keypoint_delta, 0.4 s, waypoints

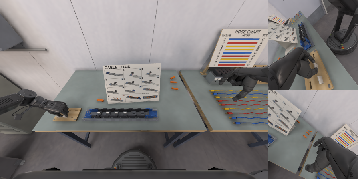R 403 288 259, 0 100 0, 0 0 100, 50, tips 15 3 124, 15 91 125, 7 44 74, -10 40 66, -22 39 59. L -486 588 285, 0 100 0, -100 0 -3, 8, tips 15 -29 124, 15 -61 125, 7 -43 74, -10 -41 66, -21 -39 59. Base. Head 0 48. Camera 626, 0 74 67, 100 0 0

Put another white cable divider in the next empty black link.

R498500500504500499504500499t500500500i500501500m500500500r500499499l500500500 L501480501506500498490500498t501485496i502513495m500500495r500500495l501499496 B500500500 E505498
